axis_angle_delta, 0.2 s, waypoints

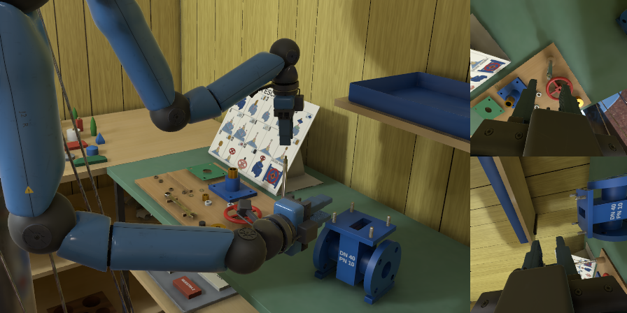R 538 -2 1026, 68 73 0, 0 0 -100, 25. L 499 408 1025, 8 3 -100, -20 -98 -5, 38. Base. Camera 373 -938 1497, 0 93 -37, 100 1 2

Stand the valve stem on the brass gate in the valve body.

right position: 0.0 0.0 0.0
left position: 0.0 0.0 0.0; gripper: 3.5
base: 0.0 0.0 0.0
